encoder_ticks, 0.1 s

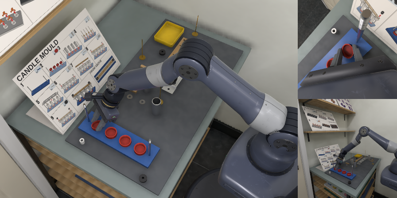R joints -16 66 63 39 38 100, 646 258 42, 19 46 -87, 92 -38 0, 33. Torso joints 588. Base. Camera 102 642 1166, 34 -44 -83, -79 -62 1
1867,2797,2764,2497,2483,3183,33,588,0,0,2048

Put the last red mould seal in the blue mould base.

1867,2798,2763,2495,2484,3185,55,588,0,0,2048
